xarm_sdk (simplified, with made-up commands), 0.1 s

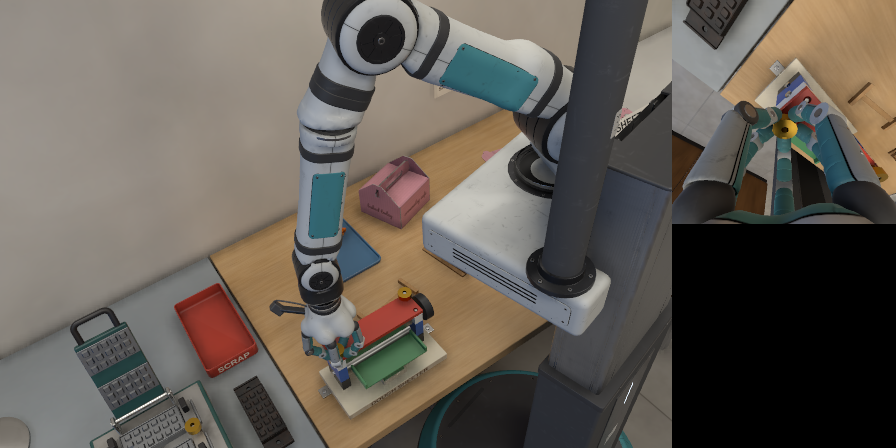R 268 360 908, 0 0 -100, -36 -93 0, 24, tips 0 -18 147, 19 -4 147, 12 18 147, -12 17 147, -19 -4 147. Base. Camera -274 709 1846, 58 -44 -69, -69 -71 -13
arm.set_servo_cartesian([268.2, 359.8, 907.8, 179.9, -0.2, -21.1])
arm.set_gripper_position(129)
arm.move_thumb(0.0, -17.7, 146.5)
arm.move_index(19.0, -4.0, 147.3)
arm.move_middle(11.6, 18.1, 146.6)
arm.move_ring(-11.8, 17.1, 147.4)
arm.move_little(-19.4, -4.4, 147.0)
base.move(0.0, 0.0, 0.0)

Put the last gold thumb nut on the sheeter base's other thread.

arm.set_servo_cartesian([268.6, 358.9, 907.1, 179.9, -0.2, -20.1])
arm.set_gripper_position(133)
arm.move_thumb(0.0, -18.4, 146.3)
arm.move_index(19.8, -4.0, 147.1)
arm.move_middle(11.5, 19.0, 146.5)
arm.move_ring(-11.7, 18.0, 147.1)
arm.move_little(-20.2, -4.2, 146.9)
